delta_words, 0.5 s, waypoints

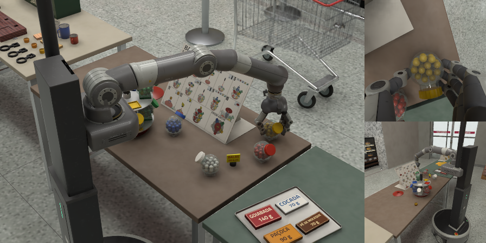R 391 1436 1967, 3 100 0, 97 -3 24, 67, tips 0 -45 176, 30 45 178, 0 45 178, -30 40 177. Base. Camera 1493, -1 58 82, 100 1 0

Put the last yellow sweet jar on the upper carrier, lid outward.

R left 9 up 30 near 11 close 15t500525494i500481497m500482497r500489498 B500500500
